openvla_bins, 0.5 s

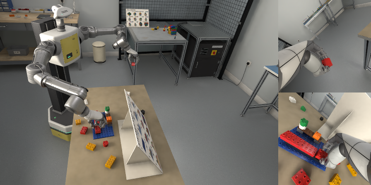R -257 208 1082, -8 81 59, 96 -9 25, 25, tips 15 30 134, 26 71 135, 7 72 134, -12 47 60. L -55 -284 1704, -7 80 59, -100 -4 -5, 25, tips 15 -29 133, 26 -70 135, 7 -70 135, -11 -47 60. Base. Camera 884, 7 -80 -59

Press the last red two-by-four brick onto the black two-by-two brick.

126 130 133 131 131 128 25 128 128 128 128 128 128 128 128 128 128 128 128 128 128 128 128 128 128 24 128 128 128 128 128 128 128 128 128 128 128 128 128 128 128
